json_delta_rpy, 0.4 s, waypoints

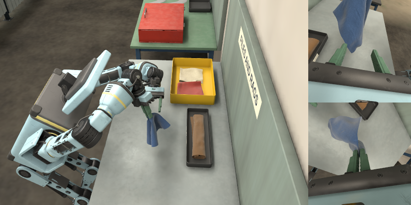R 561 -114 306, 35 -18 -92, 74 -54 39, 5. L 560 33 209, 0 -89 -45, -100 -1 1, 63. Base. Camera 706 -1137 1276, -9 75 -65, 100 9 -3

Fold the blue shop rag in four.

{"right": {"position": {"x": -2.8, "y": -8.4, "z": 2.4}, "rotation": {"roll": 9.5, "pitch": 0.3, "yaw": -13.8}, "grip": 0.06}, "left": {"position": {"x": -1.2, "y": 7.9, "z": 4.1}, "rotation": {"roll": 1.3, "pitch": -0.1, "yaw": -0.1}, "grip": 0.61}}
